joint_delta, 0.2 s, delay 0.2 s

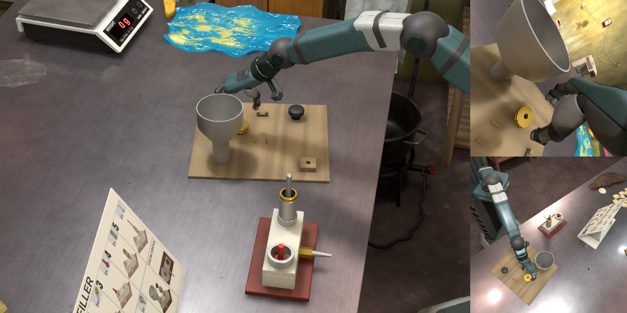R joints 49 56 64 19 -27, 554 -567 100, -13 -27 -95, 89 -46 1, 67, tips 15 6 124, 24 88 125, 7 88 126. Torso joints 604. Base. Camera 1096 990 1334, -24 -72 -65, -94 33 -1

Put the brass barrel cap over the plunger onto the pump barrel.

R505555458497510501t500500500i500500500m500500500 B500500500
